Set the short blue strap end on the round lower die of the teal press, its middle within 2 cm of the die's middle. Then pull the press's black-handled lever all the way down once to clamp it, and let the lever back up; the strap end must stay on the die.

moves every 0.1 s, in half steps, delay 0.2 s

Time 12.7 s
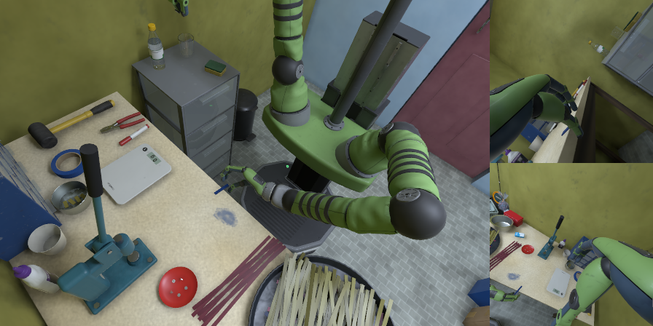C555 R486569396500600500432500427118t515472641i523610644m506610644e534563490 L505717370426566511549564441035t515484647i523434644m506434644e601622306

hold
hold
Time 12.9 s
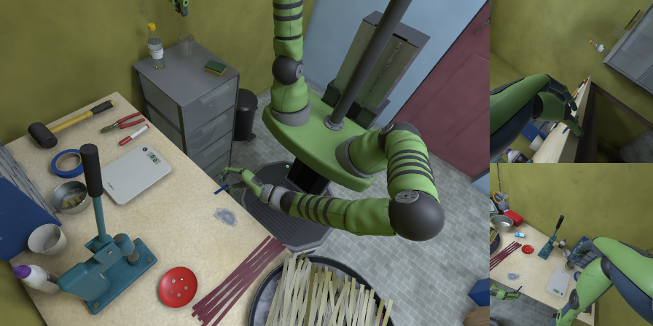C555 R486569396500600500432500427118t515472641i523610644m506610644e534563490 L504717369426566511549564441035t515484647i523434644m506434644e601623306

hold
Lt507491500i500508500
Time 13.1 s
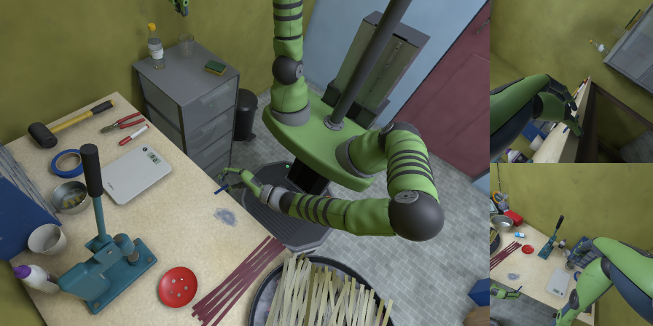C555 R486569396500600500432500427118t515472641i523610644m506610644e534563490 L504717369426566511549564441035t515484647i523434644m506434644e601623306

Lt507479500i502508501
Lt506479500i502509501
Lt503484499i500510499
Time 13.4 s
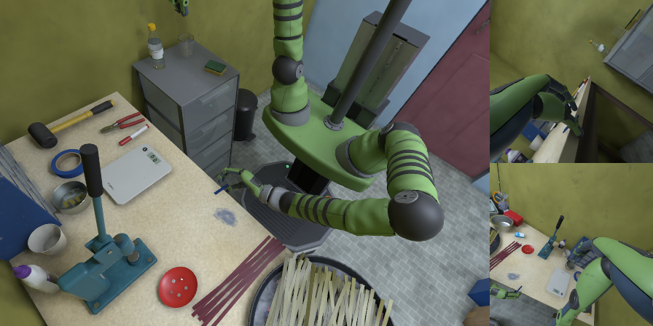C555 R486569396500600500432500427118t515472641i523610644m506610644e534563490 L503717369426566511549564441029t519480647i523438644m506434644e601623306

Li498512497
hold
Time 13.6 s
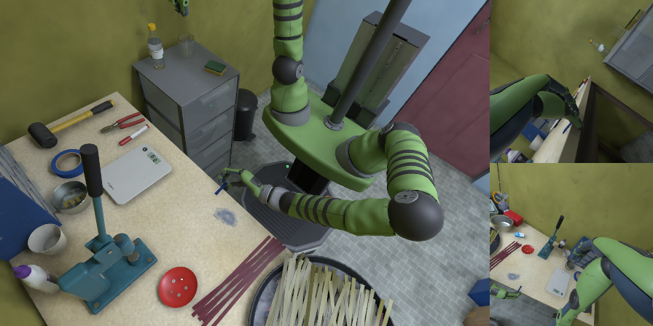C555 R486569396500600500432500427118t515472641i523610644m506610644e534563490 L503717369426566511549564441011t522465647i525443645m506434644e601623306

hold
hold
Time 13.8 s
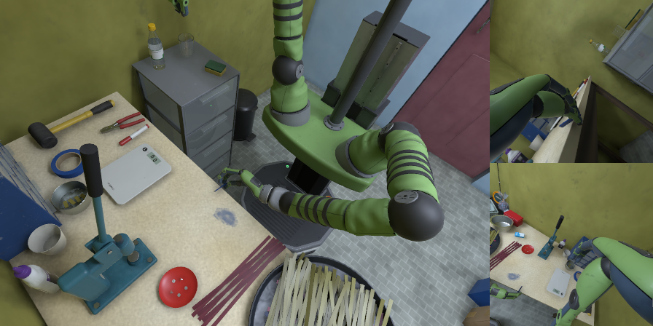C555 R486569396500600500432500427118t515472641i523610644m506610644e534563490 L503717369426566511549564441007t522464646i524448644m506434644e601623306

hold
hold
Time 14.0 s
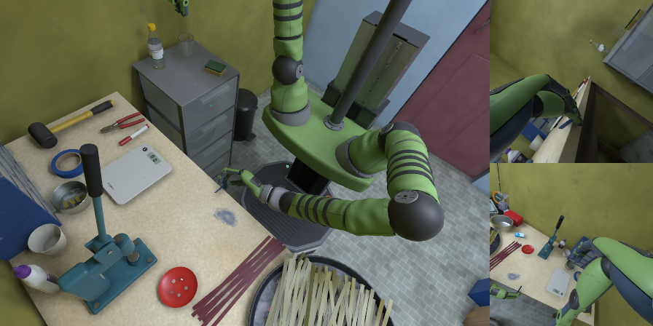C555 R486569396500600500432500427118t515472641i523610644m506610644e534563490 L503717369426566511549564441008t522464646i524449644m506434644e601623306

L501492502
L501486502
L501472502
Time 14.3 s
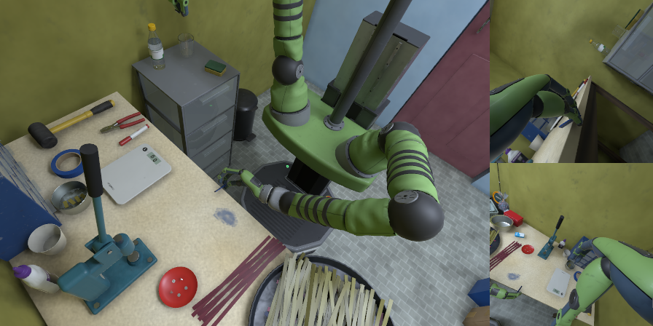C555 R486569396500600500432500427118t515472641i523610644m506610644e534563490 L503717369426566511549564441008t522464646i524449644m506434644e601623306

L497460497
L487448485
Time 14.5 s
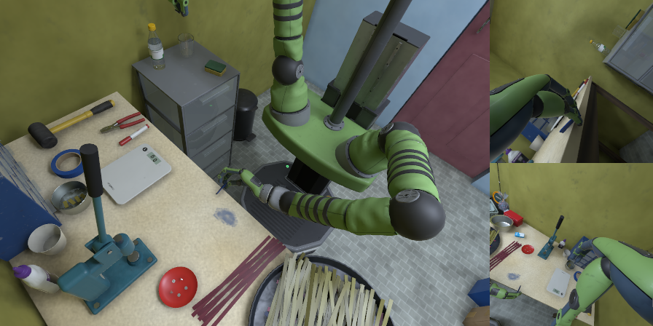C555 R486569396500600500432500427118t515472641i523610644m506610644e534563490 L503715369426566511549564441008t522464646i524449644m506434644e602621306

L474442469
L455448446
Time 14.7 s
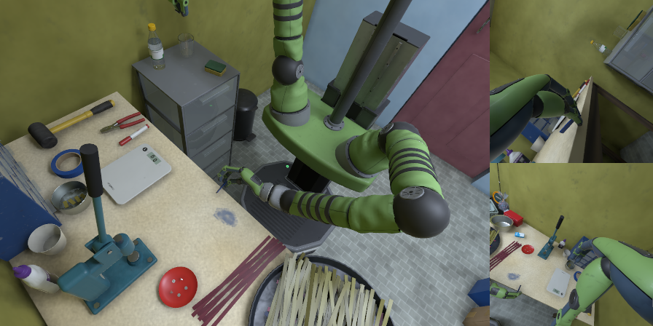C555 R486569396500600500432500427118t515472641i523610644m506610644e534563490 L503712369426566511549564441008t522464646i524449644m506434644e603618307

L436456426500498500500
L421470412500494500500
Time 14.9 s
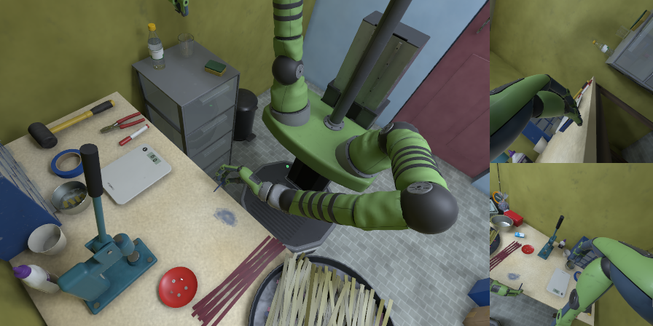C555 R487569396500600500432500427118t515472641i523610644m506610644e534563490 L500707365426566511549564441008t522464646i524449644m506434644e605615308

L411480405498492501500
L408488405498490501500
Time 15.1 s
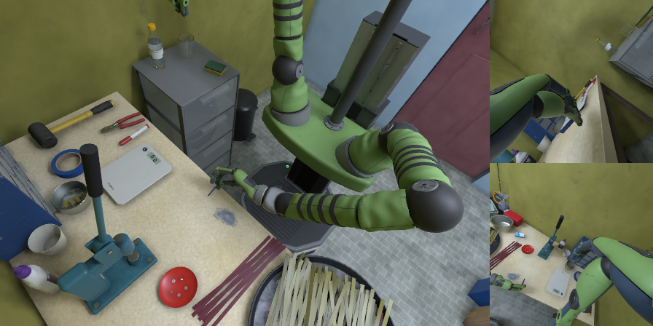C555 R486569396500600500432500427118t515472641i523610644m506610644e534563490 L493704358426567510550564442008t522464646i524449644m506434644e606615308

L405494402498490501500
L405498402500490500500
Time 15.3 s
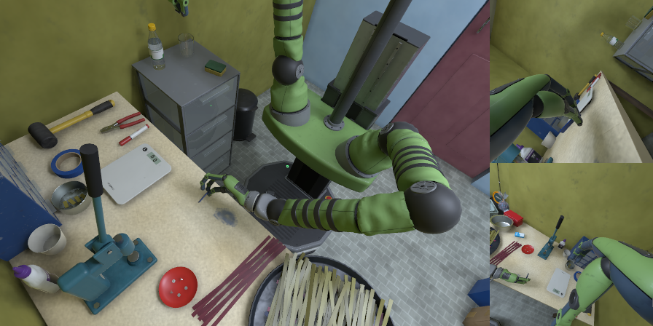C555 R486569396500600500432500427118t515472641i523610644m506610644e534563490 L486703350426566508551564443008t522464646i524449644m506434644e604617307

L405498402500490500500
L405498402500490500500
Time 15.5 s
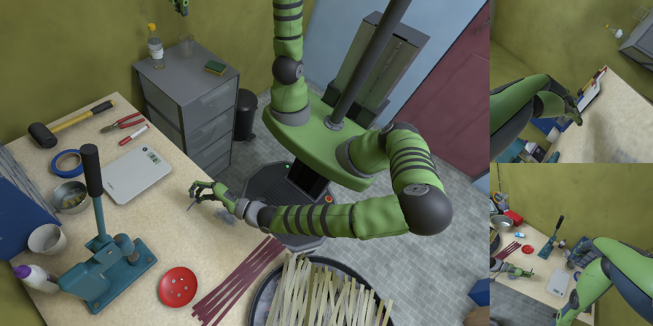C555 R486569396500600500432500427118t515472641i523610644m506610644e534563490 L478703342426567506553564444008t522464646i524449644m506434644e601620307

L407496403498488501500
L408496405498488501500
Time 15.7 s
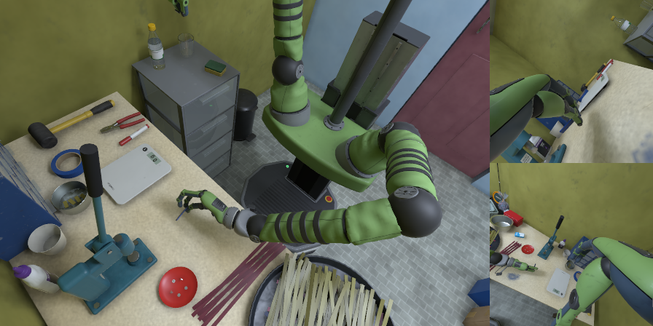C555 R486569396500600500432500427118t515472641i523610644m506610644e534563490 L470703334426567505554564446008t522464646i524449644m506434644e598623308

L416498411498490501500
L429498427498492501500
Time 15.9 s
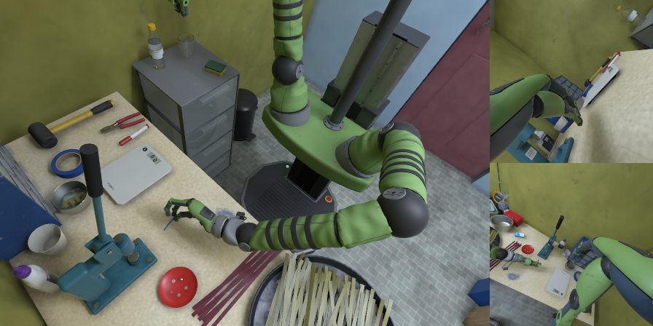C555 R486569396500600500432500427118t515472641i523610644m506610644e534563490 L462703326426567502556564447008t523464646i524449644m506434644e593626309

L447498445498494501500
L469496466
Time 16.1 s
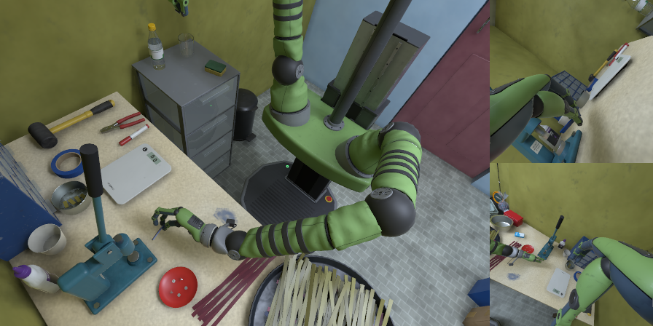C555 R486569396500600500432500427118t515472641i523610644m506610644e534563490 L455703319426567501557564448008t523464646i524449644m506434644e589629310

hold
L498498494500498500500
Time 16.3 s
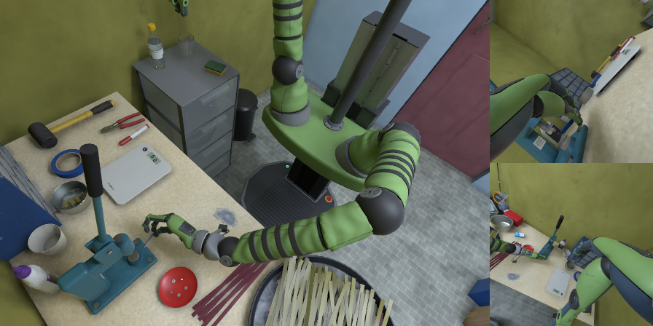C555 R486569396500600500432500427118t515472641i523610644m506610644e534563490 L451703316425567500557564449008t523464646i524449644m506434644e586631312

hold
hold
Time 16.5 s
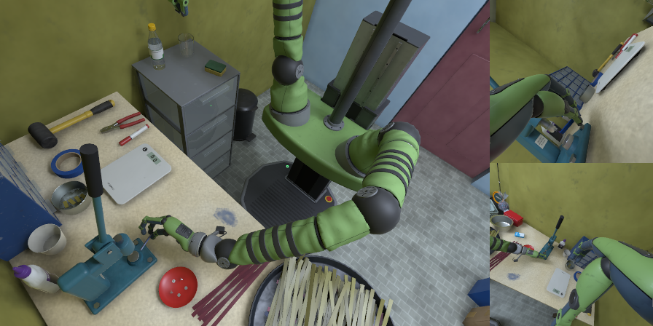C555 R486569396500600500432500427118t515472641i523610644m506610644e534563490 L451703315425567499558564449008t523464646i524449644m506434644e586631312

L501498502
hold
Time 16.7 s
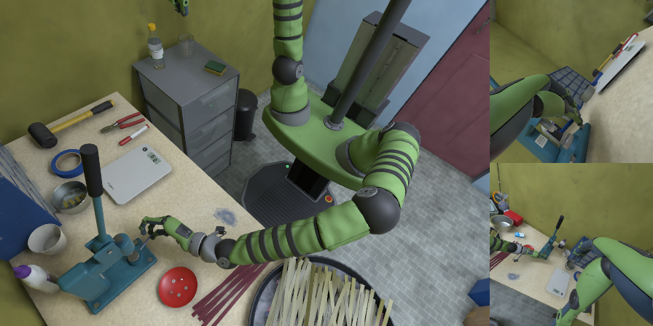C555 R486569396500600500432500427118t515472641i523610644m506610644e534563490 L451703315425567499558564449008t523464646i524449644m506434644e586631312

hold
hold
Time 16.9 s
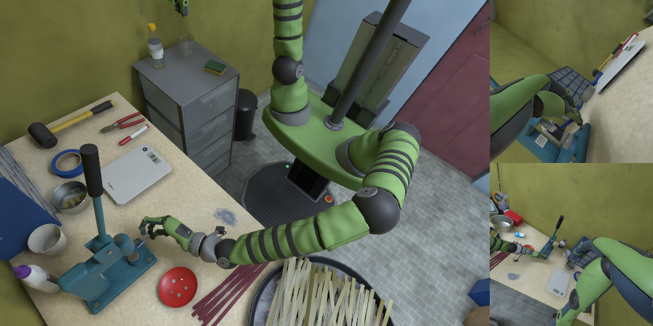C555 R486569396500600500432500427118t515472641i523610644m506610644e534563490 L451703315425567499558564449008t523464646i524449644m506434644e586632312

L499498496
L493500488503500500500
L484500477504500499500
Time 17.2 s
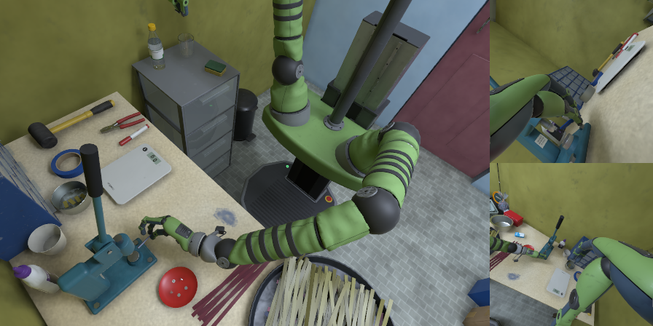C555 R486569396500600500432500427118t515472641i523610644m506610644e534563490 L451703315425567499558564449008t523464646i524449644m506434644e585632312

L475502466506500498500
L471502459505500496500
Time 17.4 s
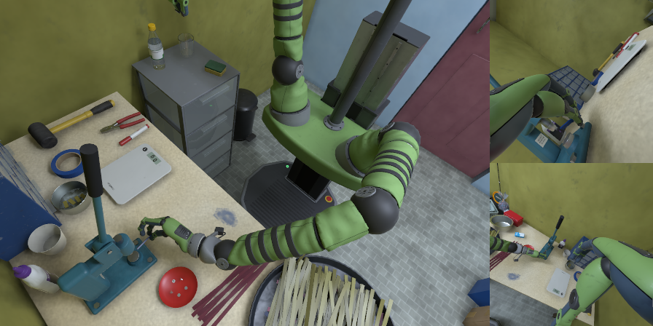C555 R486569396500600500432500427118t515472641i523610644m506610644e534563490 L450704313426567500558564450008t523464646i524449644m506434644e584633312

L470504457505500496500
L476506465505500496500
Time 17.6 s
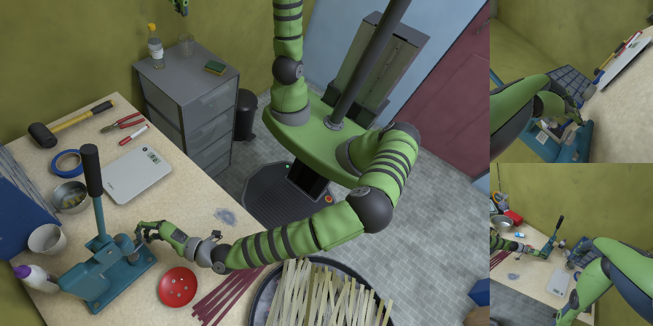C555 R486569396500600500432500427118t515472641i523610644m506610644e534563490 L447704310426568501558565451008t523464646i524449644m506434644e581635314

L482506476
L491508486
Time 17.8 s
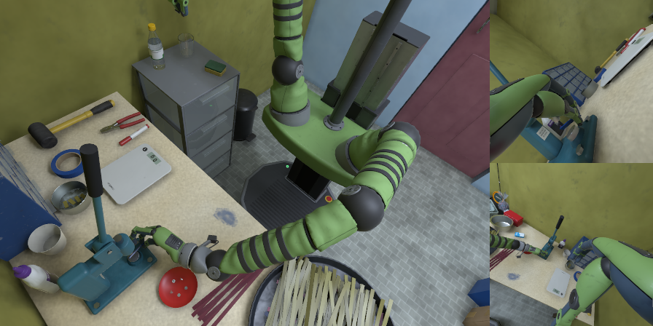C555 R486569396500600500432500427118t515472641i523610644m506610644e534563490 L445704307427568502559565452008t523464646i524449644m506434644e578637316

L498508494500498500500
hold
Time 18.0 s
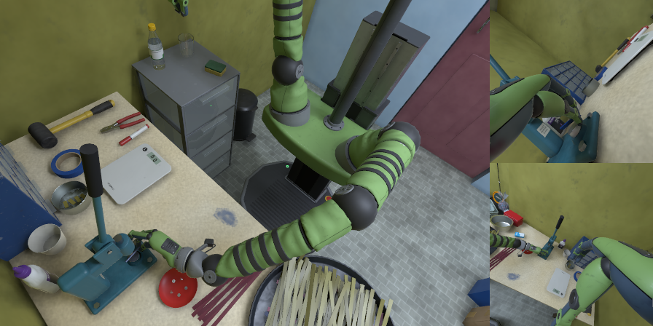C555 R486569396500600500432500427118t515472641i523610644m506610644e534563490 L443705305428569503560565452008t523464646i524449644m506434644e577639316

hold
hold
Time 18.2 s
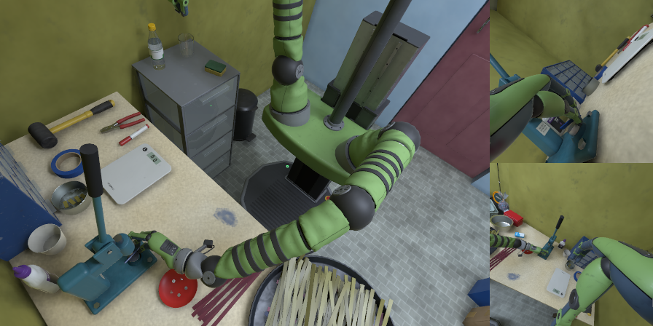C555 R486569396500600500432500427118t515472641i523610644m506610644e534563490 L443706305428569502560564453008t523464646i524449644m506434644e577639316

hold
Lt499511501i499494500
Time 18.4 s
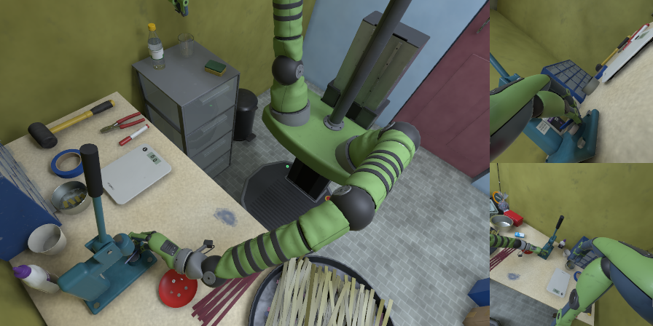C555 R486569396500600500432500427118t515472641i523610644m506610644e534563490 L443706305428569502560564453008t523464646i524449644m506434644e577639316

hold
Lt499513501
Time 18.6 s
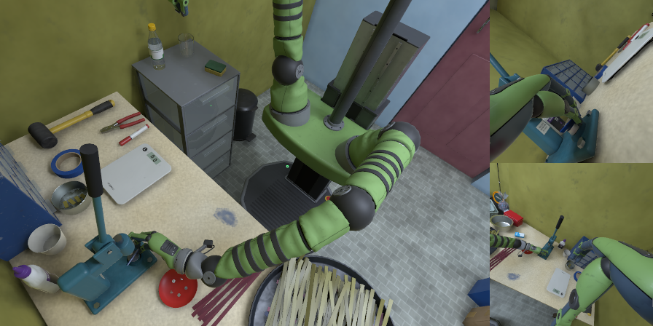C555 R486569396500600500432500427118t515472641i523610644m506610644e534563490 L443706305428569502560565453009t523465646i524448644m506434644e577639316

L502502499t499515500
Lt500516500i500499500
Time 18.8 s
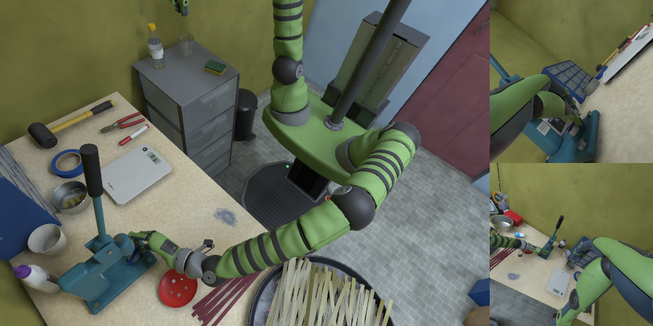C555 R487569396500600500432500427118t515472641i523610644m506610644e534563490 L443706305427569502560565453016t522470647i523443644m506434644e577639316

Lt500514499
Lt500505500
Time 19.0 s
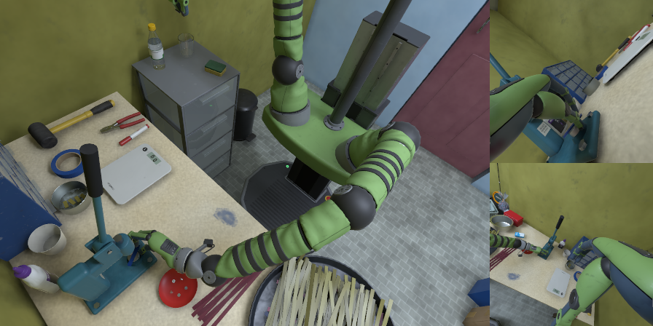C555 R486569396500600500432500427118t515472641i523610644m506610644e534563490 L443706305428569502560565453025t523478647i523443644m506434644e577639316

L502504499500500500500t499498499
Lt499491499
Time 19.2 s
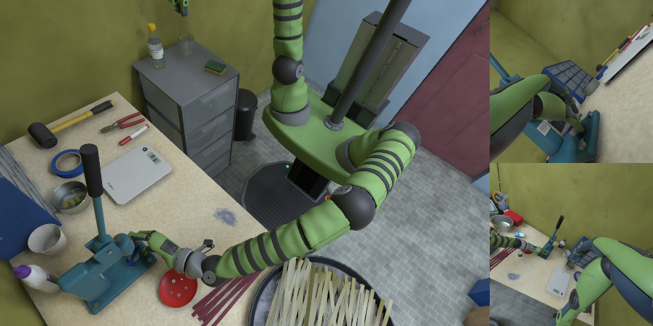C555 R486569396500600500432500427118t515472641i523610644m506610644e534563490 L443706305427569502560565453027t523480647i523442644m506434644e577639317

Lt498485499
Lt498484499
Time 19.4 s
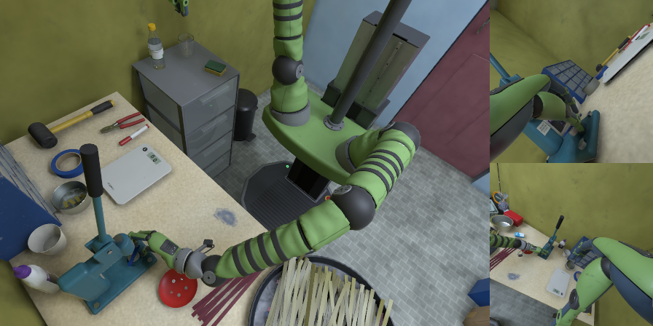C555 R486569396500600500432500427118t515472641i523610644m506610644e534563490 L443706305428569502560565453024t523477647i523442644m506434644e577639316

L500496503t497487499
Lt497495499
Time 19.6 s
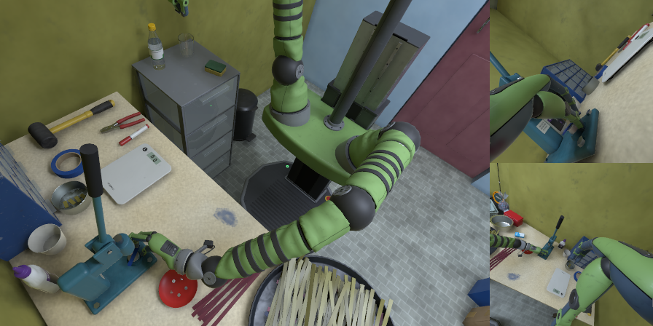C555 R487569396500600500432500427118t515472641i523610644m506610644e534563490 L444707305428569502560564453016t523469646i523442644m506434644e577639316

Lt497503500
L501498504t493517501i500496500m500505500
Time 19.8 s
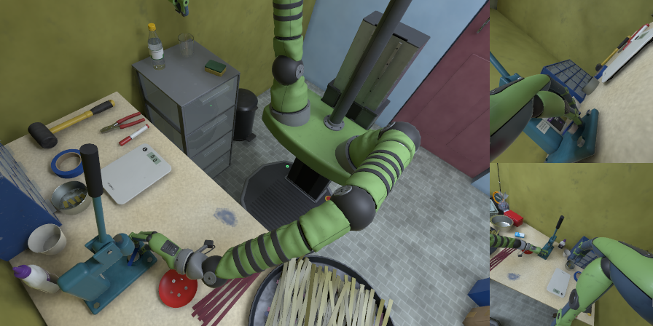C555 R487569396500600500432500427118t515472641i523610644m506610644e534563490 L444706305428569502560565453010t521464646i523442644m506434644e577639316

L504496505t492526500i500491500m500499500
L511498509t492533498i500486500m500493500
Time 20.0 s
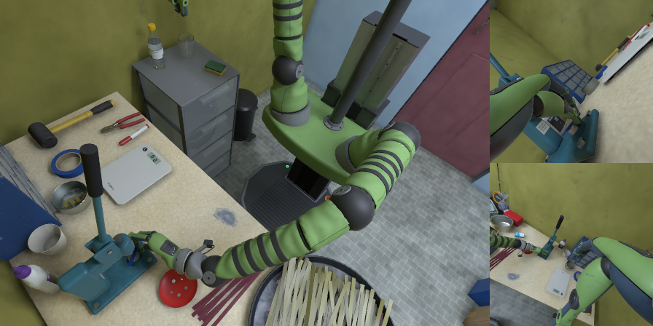C555 R486569396500600500432500427118t515472641i523610644m506610644e534563490 L443706305428569502560565453014t520467646i523442644m506435644e577639316

L516500513t494537495i500483500m500485500
L523496525t497533494i500485500m500485500
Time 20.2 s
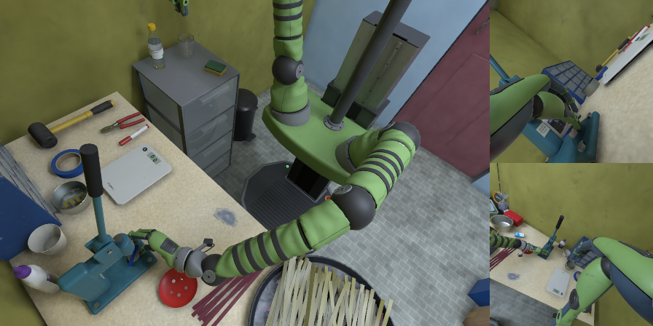C555 R487569396500600500432500427118t515472641i523610644m506610644e534563490 L444705306427569502560565453036t514485647i523434644m506433644e577638316

L535490533t501526495
L554478536504500499500t503523494
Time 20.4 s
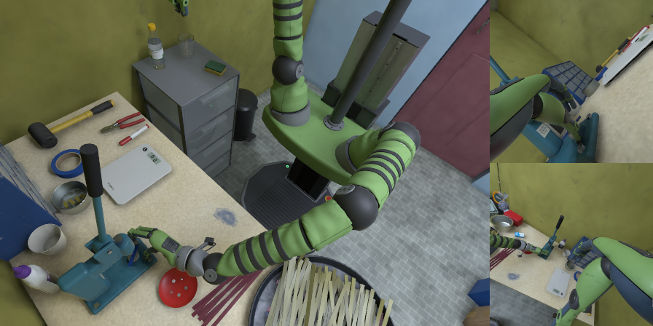C555 R486569396500600500432500427118t515472641i523610644m506610644e534563490 L444705308427568502559565453057t510495646i523423644m506423644e578637316

L570460530512498498500t504520493
L578438528521496501500t505511496e577436470
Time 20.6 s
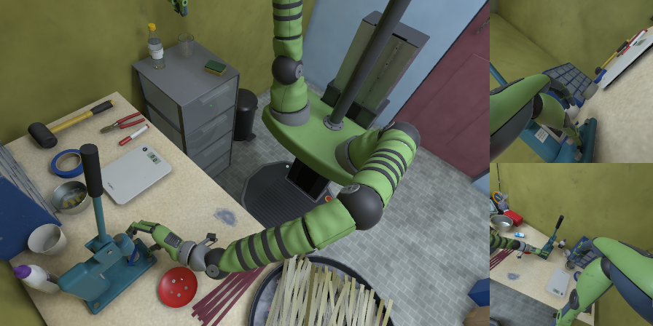C555 R486569396500600500432500427118t515472641i523610644m506610644e534563490 L447703311427568502559565452072t510506645i523419644m506419644e581633314

L579412523533494502500t503489503e585432471
L581402519541494502500t501485504
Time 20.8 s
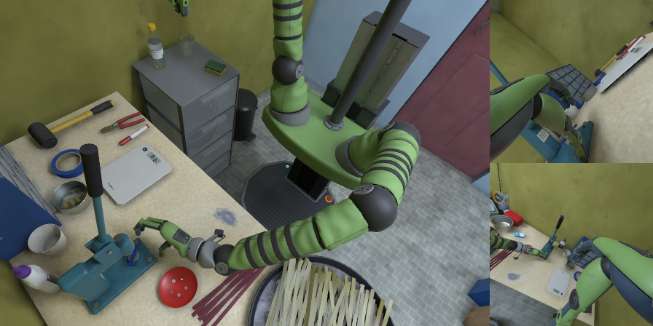C555 R487569396500600500432500427118t515472641i523610644m506610644e534563490 L454699313427568505560567456082t514516641i523419644m506418644e587628312

L580396512545494504500t500486503
L569398508547494503500
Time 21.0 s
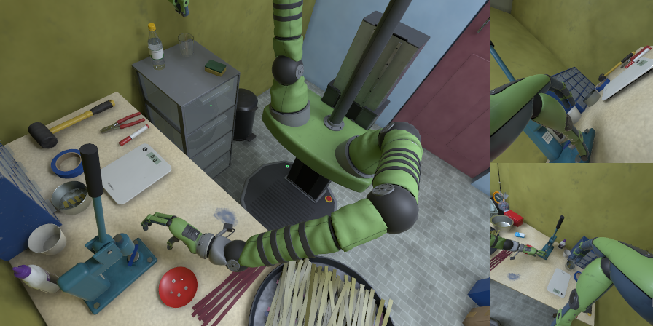C555 R487569396500600500432500427118t515472641i523610644m506610644e534563490 L460692315427567510561571465074t515508643i523419644m506418644e595622309

L551402499548494504500
L529406494548494504500t500499500
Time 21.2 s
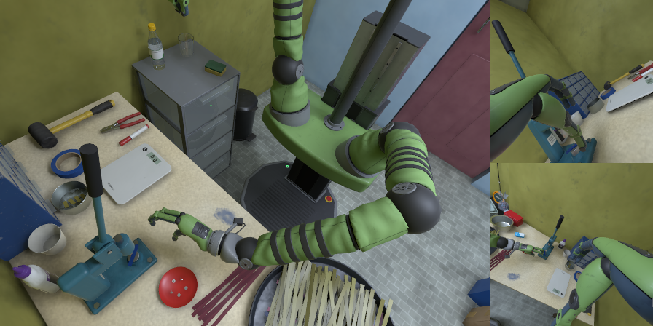C555 R487569396500600500432500427118t515472641i523610644m506610644e535563491 L466683316426565517560576476067t515501645i523419644m506418644e602617308

L510412487548492504500
L498412486548492504500
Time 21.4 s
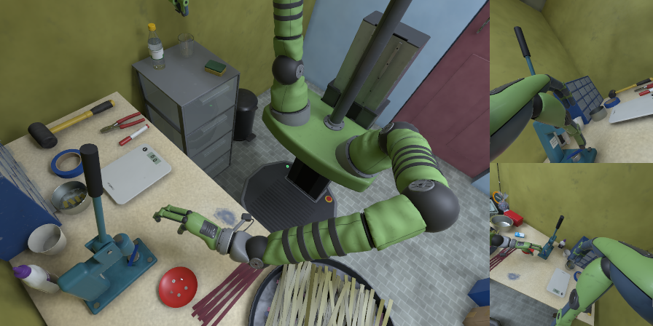C555 R487569396500600500432500427118t515472641i523610644m506610644e535563491 L469675316425561525560579487066t515500645i523419644m506418644e606614308

L493414482548492504500
L490414482548492504500
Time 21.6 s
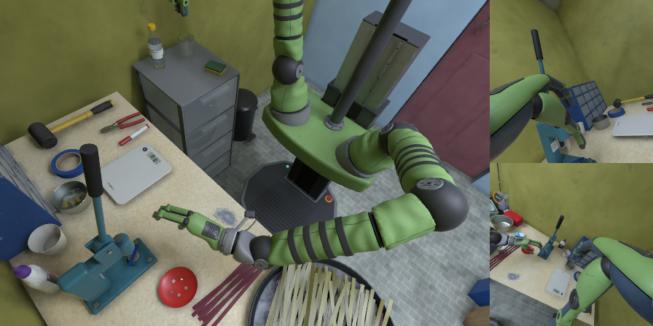C555 R486569396500600500432500427118t515472641i523610644m506610644e534563490 L469668315424557531560580500065t515499645i523419644m506418644e608612308

L490416482548492504500
L490416482547492503500
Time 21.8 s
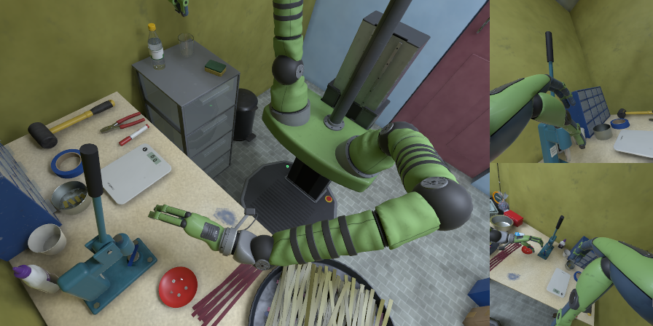C555 R486569396500600500432500427118t515472641i523610644m506610644e534563490 L468661314422551537559580512065t515499645i523419644m506418644e609611308

L490416482547492503500
L490416482548492504500
